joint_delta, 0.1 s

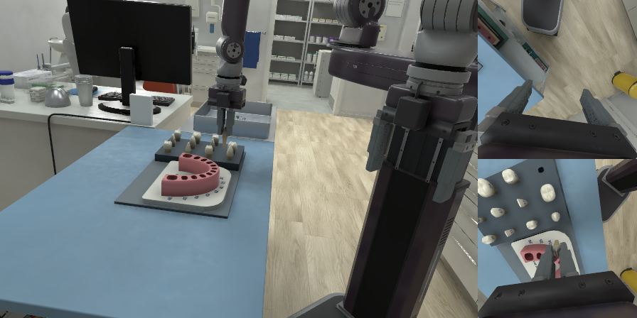R joints 22 54 9 113 -6 4 -58, 374 -320 142, -1 -1 -100, -66 75 0, 14. L joints 7 28 24 105 0 23 -6, 419 229 250, 0 0 -100, 0 100 0, 94. Torso joints 923. Base. Camera 873 443 439, -54 -75 -39, -82 56 8

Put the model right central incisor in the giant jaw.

R427523479457564543525486 L500500500500501501499500 B500500500
